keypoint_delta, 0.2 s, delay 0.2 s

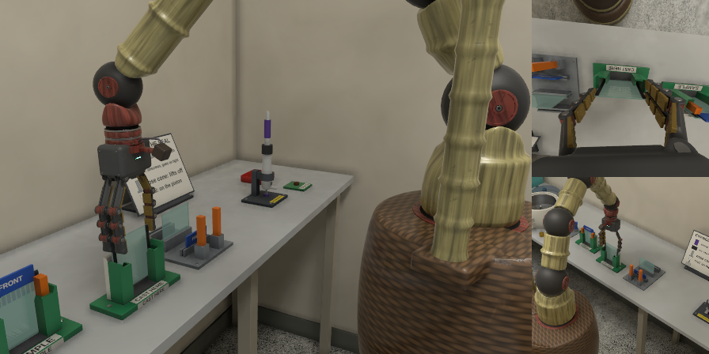R -247 340 780, 3 100 -1, -33 0 -95, 98. Camera 1266, 0 28 96, 100 -1 0

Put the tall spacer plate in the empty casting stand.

R500508502498501492502500503
